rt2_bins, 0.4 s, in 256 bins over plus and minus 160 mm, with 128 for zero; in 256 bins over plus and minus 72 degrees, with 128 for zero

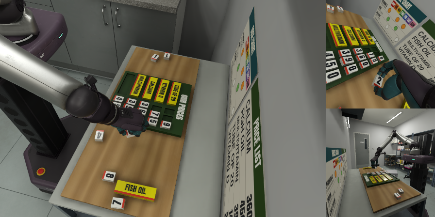R 501 -166 74, -1 0 -100, 85 53 0, 31, tips 15 24 124, 24 69 125, 7 69 125, -10 42 56, -22 42 51. Base. Camera 642 -515 682, -8 61 -79, 97 22 7

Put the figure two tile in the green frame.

0 153 198 126 128 129 94 213 128 128 128 128 128 128 128 128 128 128 128 128 128 128 128 128 128 128
